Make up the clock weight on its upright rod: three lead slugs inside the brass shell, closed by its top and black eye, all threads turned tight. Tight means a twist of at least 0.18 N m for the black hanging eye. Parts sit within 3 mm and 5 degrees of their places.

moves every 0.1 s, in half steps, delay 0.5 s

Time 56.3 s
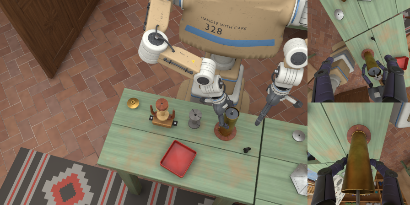C562 R560791384539590482542499591060t500460650i500537650e486708417 L591759380500600500437500422126t500575646i500426647e641672392

R498494503t500507500i500492499
R494486505t500512500i500488500
R488478506t500511499i500489499
R484470509t500508499i500489500
R477466513t500506500i500489500
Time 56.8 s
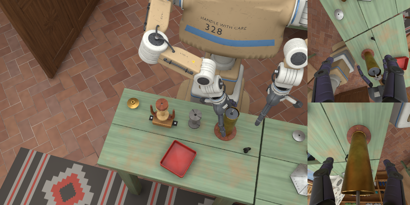C562 R560791384539590482542499591126t500427647i500573647e486708417 L591760380500600500437500422126t500575646i500426647e641672392

R459464521t500505500i500488500
R441460525t500506500i500489500
R422456532t500507500i500489496
R409456537t500507500i500488491e414466540
R404458541t500508500i500487485
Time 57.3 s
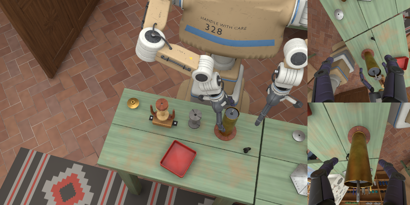C562 R558787385539590482542499591104t500439646i500560647e483705418 L591760380500600500437500422126t500575646i500426647e641672392

R404460541t500508498i500492490
R404464541500498500500t500508494i500496493
R402466540t500508491i500498497
R402470540501500498500t500509488
R401476539501500498500t500504494e428496587
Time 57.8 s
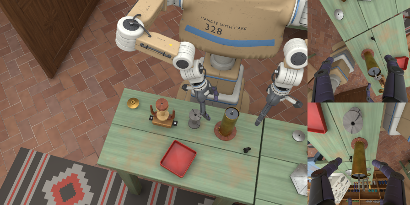C562 R539776392539590482543500590072t500450646i500539641e466698425 L591759380500600500437500422126t500575646i500426647e641672392

R398482539t500502496
R397488541t500502497
R401498539500500500500t500504496
R399510537t500501502i500497499
R401526534500500500500t500498503i500501500
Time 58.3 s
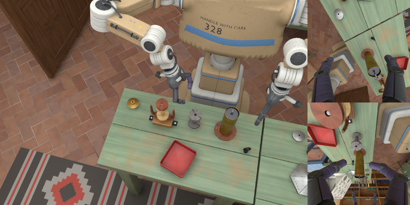C562 R514768402541589481543500590050t500464635i500531631e443694443 L591759380500600500437500422126t500575646i500426647e641672392

R408542531t500501499i500501500
R417558526500500500500
R426572522t500502496
R437580517
R444588515499500502500e497526512
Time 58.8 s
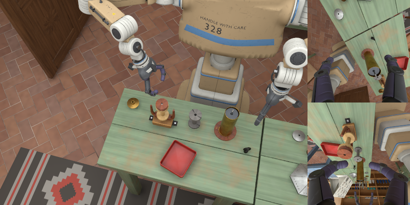C562 R487768412542589481542500591047t500467633i500530630e428698468 L590759380500600500437500422126t500575646i500426647e641671392

R449592514e499522502
R456588511497500501500
R464580510
R470566508
R479542505
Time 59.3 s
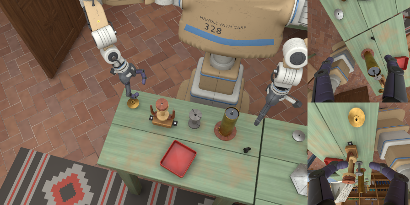C562 R466786418543588481542499591047t500468630i500531631e424708482 L590759380500600500437500422126t500575646i500426647e641672392

R491524503
R499508502
hold
R502496501
hold
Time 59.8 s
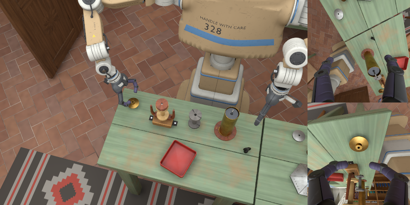C562 R456807420543588481542500591047t500468630i500532631e424714481 L590759380500600500437500422126t500575646i500426647e641672392

hold
hold
R504496501
R507496500
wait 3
R502508501t500503500i500495500
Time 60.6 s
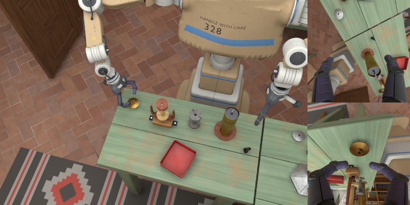C562 R455810420543588480542500591047t500468630i500532631e424715481 L590759380500600500437500422126t500575646i500426647e641672392

R503522502
R503532502t500503500i500495500
R502538501t500506500i500495500
R502530501i500495500
R502520501i500495500
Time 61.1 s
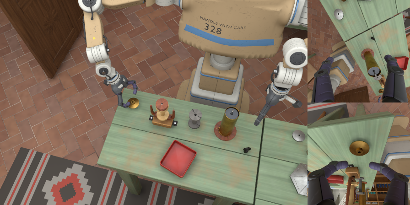C562 R455810420543588480542500591047t500468630i500531631e424715481 L590759380500600500437500422126t500575646i500426647e641672392

R502508501t500503500i500495500
Ri500495500
R502496501500500500500t500503500i500495500
Rt500503500i500495500
Rt500504500i500495500
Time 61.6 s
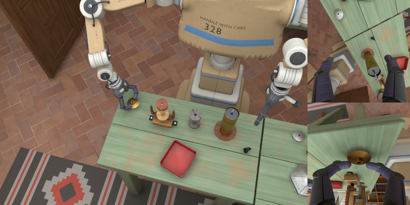C562 R455818420543588480542500591032t500475630i500524631e425719477 L590759380500600500437500422126t500575646i500426647e641672392

Ri500500501
Rt500504500i500501500
Rt500504500
R504498501t500499500i500499500
Rt500504497i500489495
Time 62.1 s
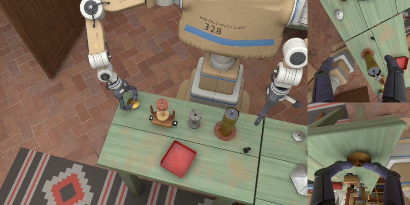C562 R455819420543588480542500591022t500479630i500518630e425720476 L590759380500600500437500422126t500575646i500426647e641672392

R503496502t500509494i500481489
R502486501t500515490i500476484
R502476501t500513492i500481488
R508466503t500511494i500485492
R514460507t500508496i500489495
R530448513t500510495i500487493
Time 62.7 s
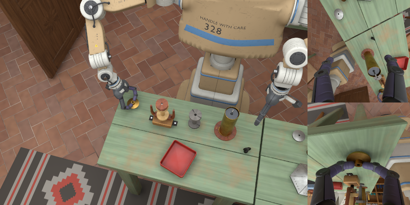C562 R455820420543588480542500591015t500483629i500514630e425720476 L590759380500600500437500422126t500575646i500426647e641672392

R546440517t500511494i500484491
R565430518t500513493i500481489
R578424517t500514491i500479486e498474513
R581426512t500516490i500476484
R586426508t500516489i500475483
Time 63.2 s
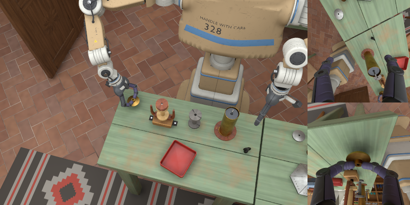C562 R457813421543588480542500591013t500484629i500514630e424717479 L590759380500600500437500422126t500575646i500426647e641672392

R587428501t500518489i500474483
R588430495
R590434489
R591436485
R591438477e531452412
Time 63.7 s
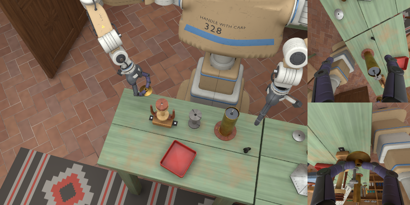C562 R475795424542588480542501591013t500484630i500514630e424712485 L590759380500600500437500422126t500575646i500426647e641671392

R592440471t500517488i500473481e543446406
R593446464e553448405
R590450460e561458411
R590454457e565460419
R591460453e575464423
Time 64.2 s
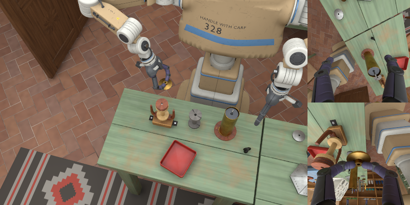C562 R498778422542588480542500591013t500485630i500514631e426705471 L590759380500600500437500422126t500575646i500426647e641671392

R589466447e579472428
R587470443e577482437
R586478442e583488443
R587486441e584492448
R585494440e586500452
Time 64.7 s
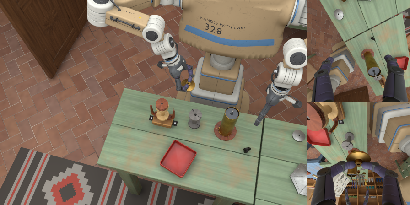C562 R521766411542589481542500591013t500485630i500514631e441691447 L591759380500600500437500422126t500575646i500426647e641672392

R582502440e585510457
R572510448e577516466
R560514459e566516475
R540510474
R523506484
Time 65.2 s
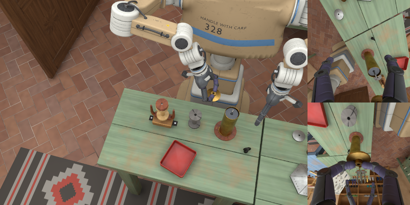C562 R545761395543589481542499591013t500485630i500514631e463686430 L591759380500600500437500422126t500575646i500426647e641671392

R509502494
hold
hold
hold
hold
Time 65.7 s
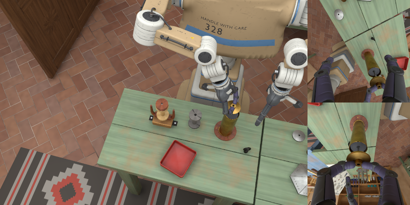C562 R561764384542589481542499591013t500485630i500514631e483688422 L591760380500600500437500422126t500575646i500426647e641671392

R496498502
R493498503
hold
hold
hold
R499498504
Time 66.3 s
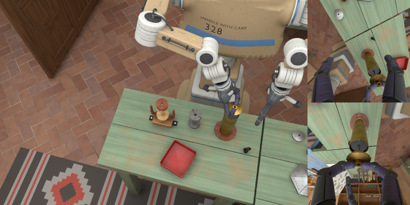C562 R562764383543588480542500591013t500485630i500514631e484689421 L591760380500600500437500422126t500575646i500426647e641671392

R498500506
R498504506501500498500
R498506503
R498508503
R499508504
R499508504
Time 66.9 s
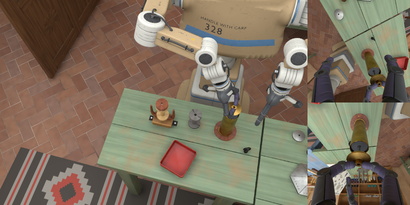C562 R562765383543588480542500591013t500485630i500514631e484689421 L591760380500600500437500422126t500575646i500426647e641671392

R499506504
R498506503
R499508502
R499508502
R499506504
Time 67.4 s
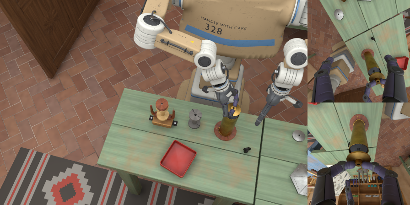C562 R561767384543588481542499591013t500485630i500514631e483691421 L591760380500600500437500422126t500575646i500426647e641671392

R499508504
R498508503
R498508503
R498508503
R498508503
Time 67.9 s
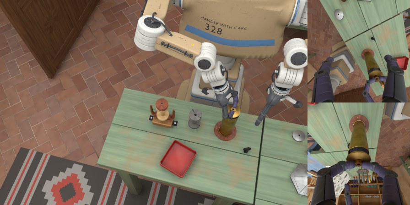C562 R562770383543588481542499591013t500485630i500514631e483693420 L591760380500600500437500422126t500575646i500426647e641671392

R498506503
R498506503
R498506503
R498508503
hold
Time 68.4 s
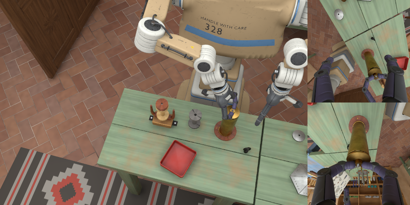C562 R562773384543588481542499591013t500485630i500514631e483695420 L591760380500600500437500422126t500575646i500426647e641671392

R498496503
hold
hold
hold
hold
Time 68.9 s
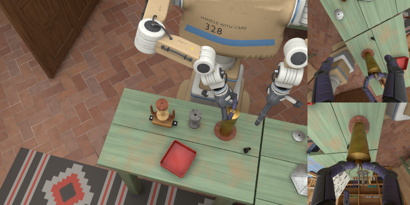C562 R562774383544588480542499591013t500485630i500514631e483696419 L591759380500600500437500422126t500575646i500426647e641671392

hold
Rt500509495i500485492
R498494503t500500501i500499500
Rt500498500i500502500
Rt500496499i500504500
Rt500493500i500507499
Rt500494499i500507499
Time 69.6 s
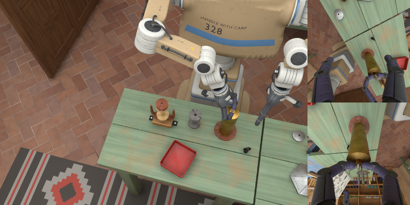C562 R561774384543588481542499591013t500485630i500514631e484696419 L591760380500600500437500422126t500575646i500426647e641671392

Rt500498500i500504500
Ri500501500
hold
hold
hold
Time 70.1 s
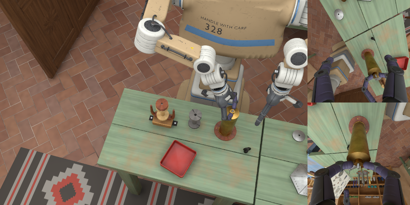C562 R561774384543588481542499591024t500478631i500519631e483696420 L591760380500600500437500422126t500575646i500426647e641671392

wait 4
R501490503t500496500i500504500 L497506498t500496500i500505500
R499482502t500492500i500508500 L493516493t500488500i500512500
R495476504 L490534483t500488500i500512500
R488474506 L485552475t500490500i500511500
R470476511 L478568465t500493500i500511500
R450476517 L475580459t500495500i500511500
R426478522 L476586454t500495500i500511500
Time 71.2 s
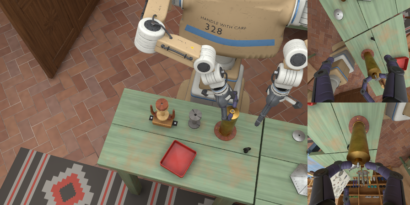C562 R562773384543588481542499591031t500476630i500523631e483695420 L591761379500600500437500422126t500572646i500429647e641672392

R412480529 L477588455t500494499i500511498
R402482533500500500500 L481590458t500493500i500511494
R402482533e414488550 L484590463t500492500i500512489
R402484533 L489580470t500492499i500512486
R401486534 L493570478t500492496i500504494
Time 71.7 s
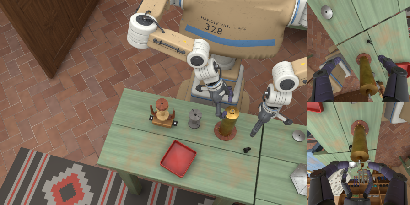C562 R554767386543588480542499591043t500470630i500529631e477692422 L586778370500600501437501422093t500557646i500448647e633682386

R403488535 L496548488t500492492i500503494e487546494
R403488535 L499528494t500491490e491534499
R405488536 L500510500t500495493
R408488539 Lt500497495
R419488537 Lt500498496
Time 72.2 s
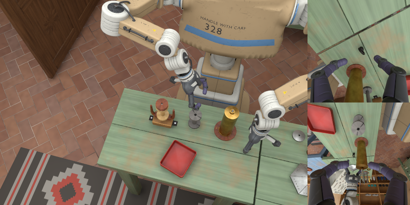C562 R529763393544588480542500591043t500470630i500529631e455689434 L582801360501600501437501422062t500545646i500467634e623699381

R435490528 Lt500497496
R455494520 Lt500497498i500501500
R473496511499500502500 Lt500498502i500505499
R489496505 Lt500501501i500501500
Lt500500498i500499500
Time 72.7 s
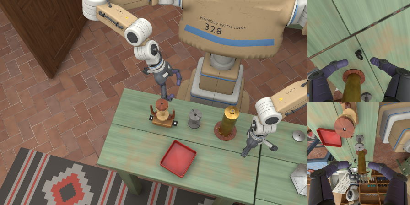C562 R503760403544588480542500591043t500470630i500529631e436691454 L581807359500600500437500422051t500536634i500468631e621706380

Lt500499497
R503498502
hold
hold
hold
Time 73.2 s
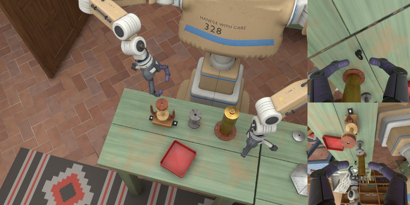C562 R494760406543588480542500591043t500470630i500529631e431693464 L581806359500600500437500422046t500533633i500471630e621706380

R506498502
hold
R506496502
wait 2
L503508502t500496500i500505500
L502520501
L501538503i500505500
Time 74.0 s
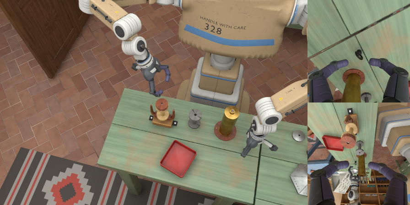C562 R494760406543588480542500591043t500470630i500529631e431693464 L581806359500600500437500422047t500532630i500469630e621705380

L501550503t500494500i500505500
L501548503i500505500
L502540504i500505500
L502528504t500498499i500505500
L503518502t500498499i500505500
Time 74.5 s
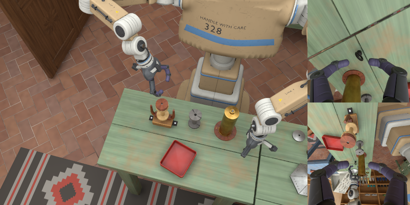C562 R495760406543588480542500591043t500470630i500529631e431693464 L581809359500600500437500422041t500529630i500472630e621707380

L502508501t500498500i500505500
Lt500497500i500505500
Lt500496500i500505500
Lt500496500i500505500
Lt500496500i500505500
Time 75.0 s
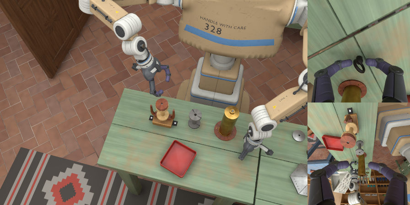C562 R495760406543588480542500591043t500470630i500529631e431693464 L581820359500600500437500422028t500523630i500479630e618716381

Lt500496500i500502500
Lt500498498i500505497
L503498502t500492494i500515490
L503496502t500486490i500523483
L503486502t500485490i500524483
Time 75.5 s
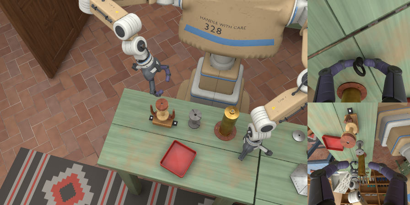C562 R495760406543588480542500591043t500470630i500529631e431693464 L580822359500600500437500422017t500519630i500486630e618717381

L503476502t500484491i500525483
L503468502500498500500
L502462501500494500500
L502458501500484500500t500484490i500525482
L503458499500476500500
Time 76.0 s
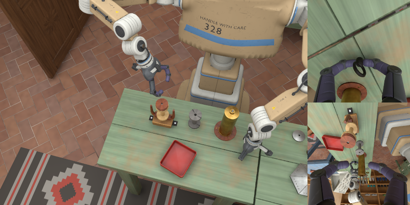C562 R495760406543588480542500591043t500470630i500529631e431693464 L581822359500600500437500422012t500516629i500488629e618717381

L504456501500466500500
L503452499500456500500
L503448499500446500500
L503444499502438501500
L502440501502428501500
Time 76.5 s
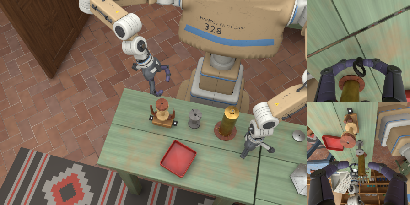C562 R495760406543588480542500591043t500470630i500529631e431693464 L581814359500600500442500419012t500516629i500488630e620711380

L499434502501420498500
L495428504501410498500e494462505
L492428509500406500500e490446510
Re504492498 L487424515500402500500e487438515
L485428521501400498500e486442517
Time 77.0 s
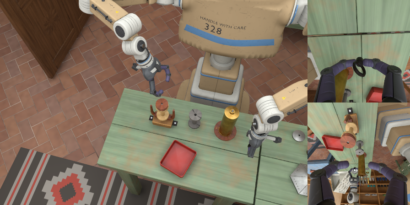C562 R495760406543588480542500591043t500470630i500529631e431693464 L581803358500600499474499403012t500516629i500488630e624706380

L482430526502400501500e480446518
L476434532502400501500e481448521
L473442540502402501500e476456520
L468450546500402500500e474462521
L469464549500410500500e472470520
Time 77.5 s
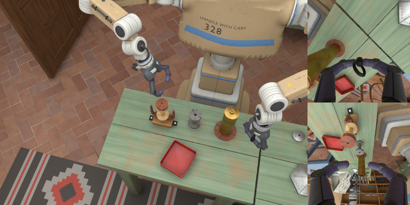C562 R495760406543588480542500591043t500470630i500529631e431692464 L578783359500600499557500418012t500516629i500488630e624694382

L469474549502416501500e474482514
L472486548502426501500e475488512
L475496543502436501500e477496509
L480504537502446501500
L484506530500452500500
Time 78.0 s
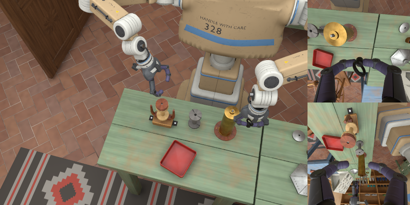C562 R495760406543588480542500591043t500470630i500529631e431692464 L571767368500600499600500493012t500516629i500488630e620681387

L487506525500462500500
L492504522502472501500
L497504515502482501500
L499502509500488500500
hold
